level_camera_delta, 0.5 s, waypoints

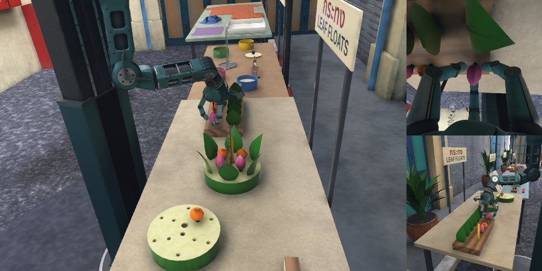R -6 561 1106, -15 98 14, -67 0 -74, 35, tips 0 -26 152, 22 13 152, -22 13 152. Base. Camera 629, -4 50 87, 100 8 0

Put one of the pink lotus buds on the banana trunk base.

R500500500500500500478t500504499i495497499m504497499 B500500500
